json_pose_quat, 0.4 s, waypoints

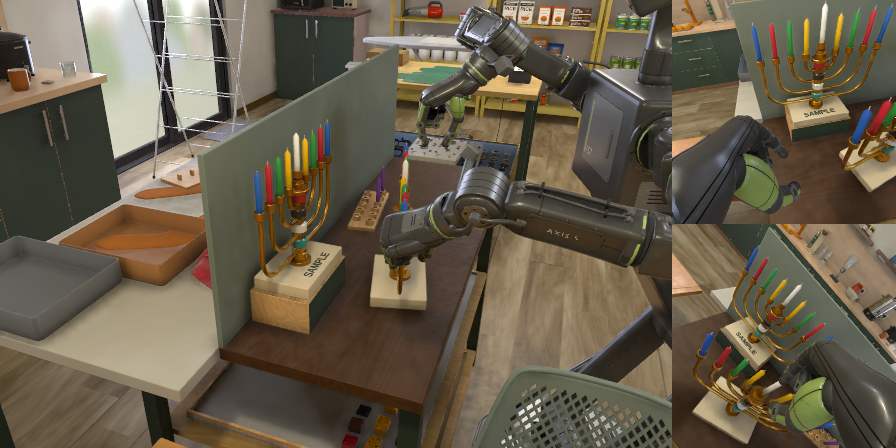R 443 64 1183, 6 -2 -100, 100 0 6, 12, tips 15 28 124, 15 66 125, 6 43 74, -10 40 66, -22 39 59. L 504 328 1071, -9 -50 -86, -99 17 0, 20, tips 15 -23 124, 15 -71 126, 7 -43 74, -10 -40 66, -22 -39 60. Base. Camera 570 1166 1542, 6 -89 -45, -100 -6 0
{"right": {"position": [0.443, 0.064, 1.183], "rotation": [0.027, 0.708, 0.706, 0.016], "gripper": 0.012, "thumb": [0.015, 0.028, 0.124], "index": [0.015, 0.066, 0.125], "middle": [0.006, 0.043, 0.074], "ring": [-0.010, 0.040, 0.066], "little": [-0.022, 0.039, 0.059]}, "left": {"position": [0.504, 0.328, 1.071], "rotation": [0.201, 0.622, -0.738, 0.168], "gripper": 0.020, "thumb": [0.015, -0.023, 0.124], "index": [0.015, -0.071, 0.126], "middle": [0.007, -0.043, 0.074], "ring": [-0.010, -0.040, 0.066], "little": [-0.022, -0.039, 0.060]}, "base": [0.000, 0.000, 0.000]}

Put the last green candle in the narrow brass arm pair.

{"done": true}
